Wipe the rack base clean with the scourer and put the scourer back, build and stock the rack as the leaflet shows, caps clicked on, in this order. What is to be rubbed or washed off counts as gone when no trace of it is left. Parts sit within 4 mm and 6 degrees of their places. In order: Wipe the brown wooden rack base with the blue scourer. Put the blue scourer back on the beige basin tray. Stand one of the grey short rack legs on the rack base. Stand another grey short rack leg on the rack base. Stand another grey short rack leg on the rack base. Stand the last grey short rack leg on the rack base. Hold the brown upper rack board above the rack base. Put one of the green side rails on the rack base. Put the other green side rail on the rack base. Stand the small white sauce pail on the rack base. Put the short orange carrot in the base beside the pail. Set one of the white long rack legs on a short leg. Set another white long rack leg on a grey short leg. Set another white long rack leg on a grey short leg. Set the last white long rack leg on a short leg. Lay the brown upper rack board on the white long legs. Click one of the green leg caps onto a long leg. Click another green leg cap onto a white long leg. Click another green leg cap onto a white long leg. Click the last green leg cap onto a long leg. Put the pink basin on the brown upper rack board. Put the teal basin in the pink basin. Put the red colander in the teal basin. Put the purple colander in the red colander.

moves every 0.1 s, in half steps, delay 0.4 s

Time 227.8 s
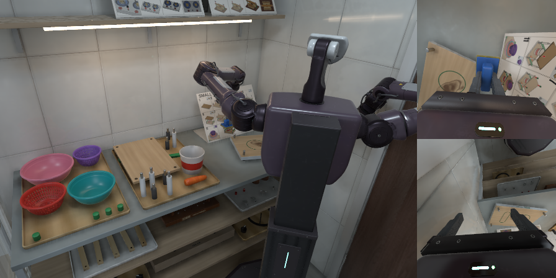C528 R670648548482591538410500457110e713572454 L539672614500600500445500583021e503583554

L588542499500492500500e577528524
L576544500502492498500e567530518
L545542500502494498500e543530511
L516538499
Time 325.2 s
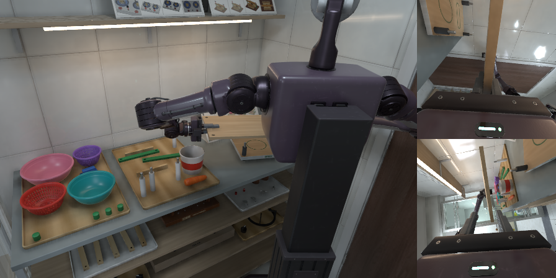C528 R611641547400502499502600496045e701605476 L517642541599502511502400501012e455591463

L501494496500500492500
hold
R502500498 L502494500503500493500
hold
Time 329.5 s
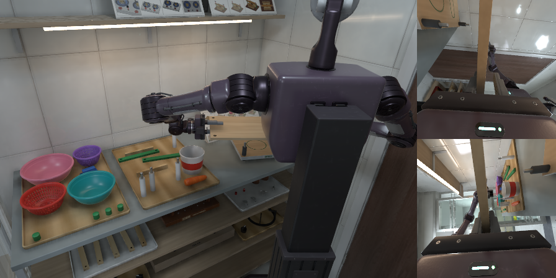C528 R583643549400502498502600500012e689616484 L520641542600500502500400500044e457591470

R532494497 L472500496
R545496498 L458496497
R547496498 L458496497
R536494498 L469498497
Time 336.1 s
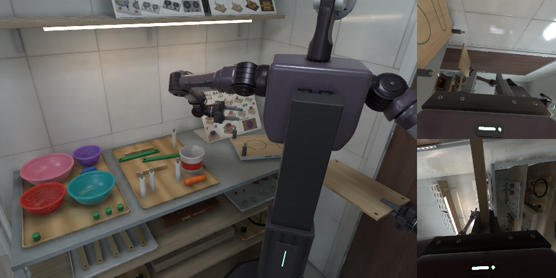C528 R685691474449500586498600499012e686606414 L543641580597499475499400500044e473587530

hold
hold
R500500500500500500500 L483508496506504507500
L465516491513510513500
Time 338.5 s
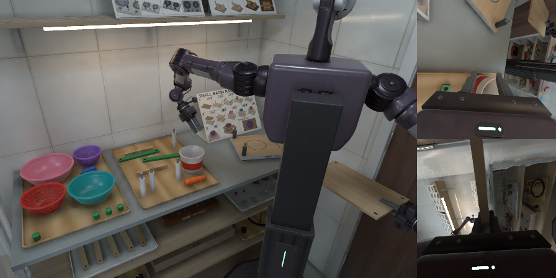C528 R686691476449503586499600497012e687605414 L487665572550580467545444430044e472567534

L433538494522514524500e482514457
L433542494522516524500
L435546494524516523500
L435550494524514523500
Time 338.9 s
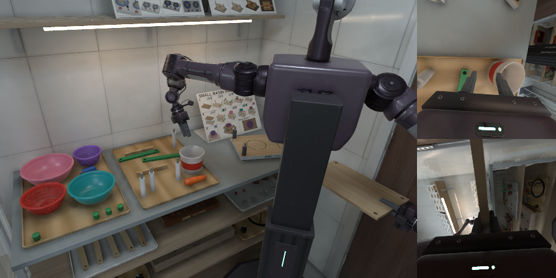C528 R686691476449503586500600497012e687605414 L473672571531592477544464417044e467570523

L441546493519512520500
L454536496516510517500
L471522498511508512500
L487508497505504505500
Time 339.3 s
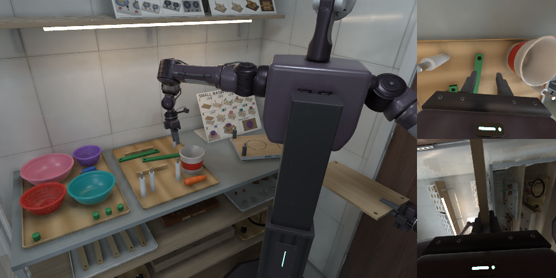C528 R686691476449503586500600497012e687605414 L458682570511599490538487408044e463572515

hold
hold
hold
hold
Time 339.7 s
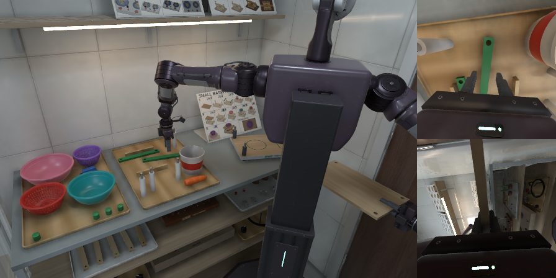C528 R686691476449503586500600497012e687605414 L449689569500600499532499405044e463572513

hold
L498500500
hold
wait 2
L501518496
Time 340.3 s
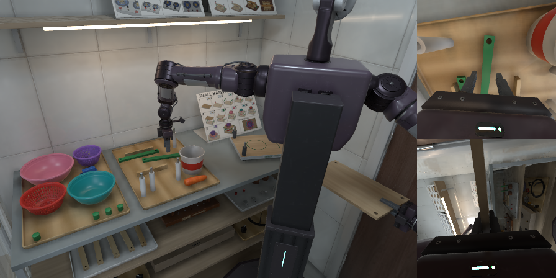C528 R686691476449503586500600497012e687605414 L449689569500600500532500405044e463572513

L501536494
L501542496
L500538498
L500532498
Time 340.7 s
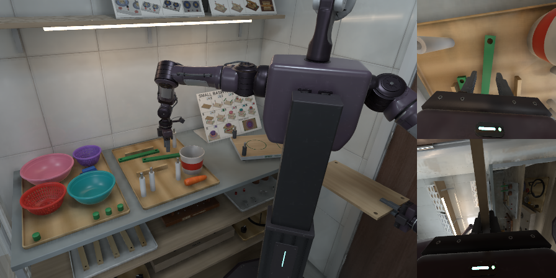C528 R686691476449503586500600497012e687605414 L449690569500600500532500405044e463572514

L500524498502500500460e506514511
L502512498502500500460e502512500
L499504496500500502460
hold
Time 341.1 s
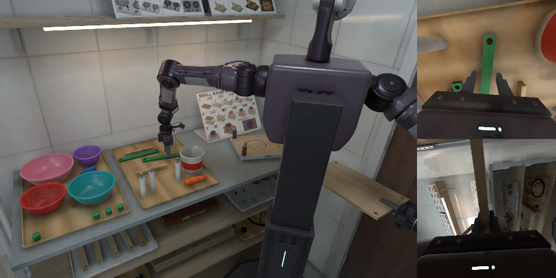C528 R686691476449503586500600497012e687605414 L449699569500600500532500405044e466574521

hold
L500498498500498500465
hold
hold
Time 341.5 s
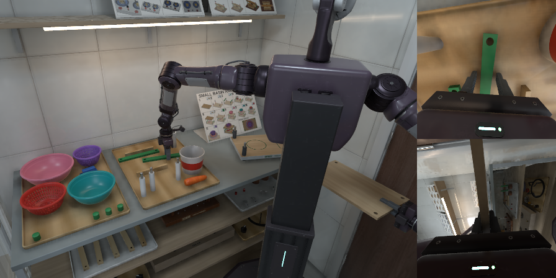C528 R686691475449503586500600497012e687605414 L449702569500600500532500405042e466576521

hold
hold
hold
hold
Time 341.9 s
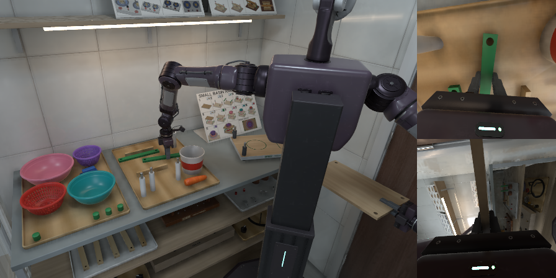C528 R686691476449503586500600497012e687605414 L449702569500600500533500406025e466576521

L502466498
L508436500500498500500
L534426507500486498500
L563428515500474498500
L581432523500468500500
L586436526500466500500
L588438526498464500500
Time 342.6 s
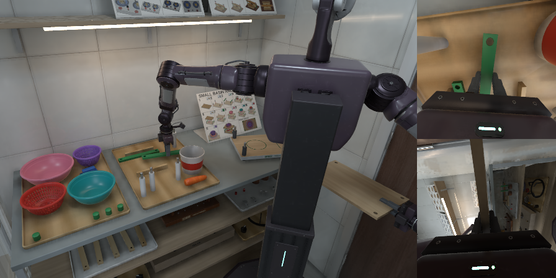C528 R686691476449503586500600497012e687605414 L451693569500600500535500406025e463572514

L588442526498462500500
L590452525500462500500
L590464525500464500500
L591474525500462498500
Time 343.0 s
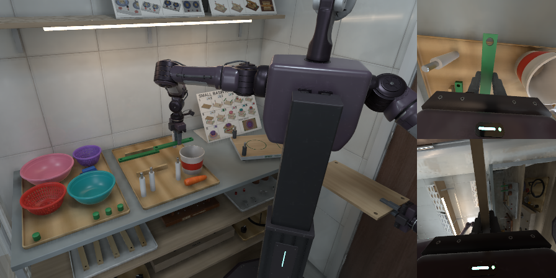C528 R686691476449503586500600496012e687605414 L468678575500600500557500418025e462571512

L591484525500462498500
L590492525500462500500
L590498525500462500500e530498561
L590498525500462500500
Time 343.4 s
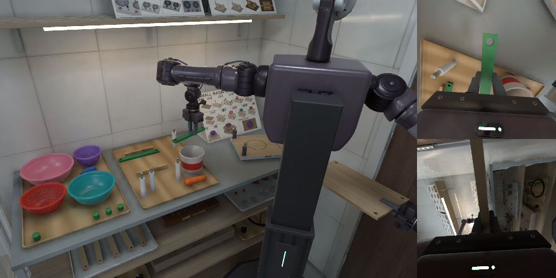C528 R686691476449503586500600497012e687605414 L488669581500600500578500437025e465571519

L590496527502462500500
L590498525500462500500
L589500523500462500500
L590498525502462500500
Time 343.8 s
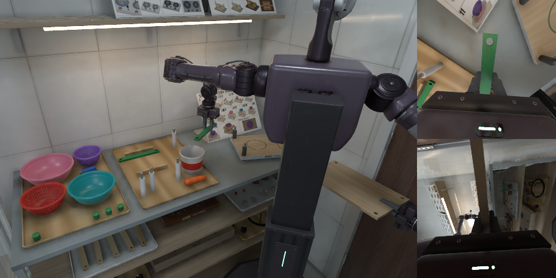C528 R686691476449503586500600496012e687605414 L508667587500600499593500462025e472571533

L588498526500464498500
L583498523500466498500
L574502519500468500500e559504544
L548518512502478500500
